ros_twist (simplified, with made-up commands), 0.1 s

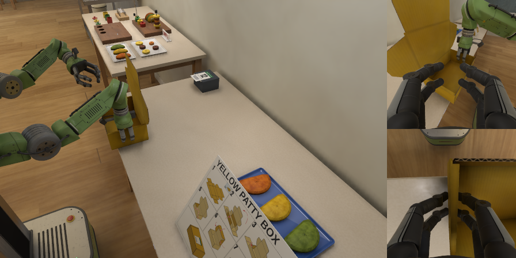R 535 -15 848, 0 9 -100, 0 100 9, 4, tips 18 -11 146, 18 9 146, -18 8 146, -18 -12 146. L 477 249 1014, 44 -82 -37, -88 -47 0, 30, tips 18 23 147, 18 -23 146, -18 -23 147, -18 23 147. Base. Camera 428 -913 1618, 33 69 -65, 90 -44 0

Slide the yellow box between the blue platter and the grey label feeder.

right_twist: {linear: {x: -0.006, y: 0.000, z: 0.006}, angular: {x: 0.00, y: 0.00, z: 0.00}}
right_gripper: {position: 0.000}
right_thumb: {thumb_x: 0.000, thumb_y: 0.000, thumb_z: 0.000}
right_index: {index_x: 0.000, index_y: 0.000, index_z: 0.000}
right_middle: {middle_x: 0.000, middle_y: 0.000, middle_z: 0.000}
right_ring: {ring_x: 0.000, ring_y: 0.000, ring_z: 0.000}
left_twist: {linear: {x: -0.005, y: 0.000, z: 0.002}, angular: {x: 0.00, y: 0.00, z: 0.00}}
left_gripper: {position: 0.030}
left_thumb: {thumb_x: 0.000, thumb_y: 0.000, thumb_z: 0.000}
left_index: {index_x: 0.000, index_y: 0.000, index_z: 0.000}
left_middle: {middle_x: 0.000, middle_y: 0.000, middle_z: 0.000}
left_ring: {ring_x: 0.000, ring_y: 0.000, ring_z: 0.000}
cmd_vel: {linear: {x: 0.000, y: 0.000}, angular: {z: 0.00}}
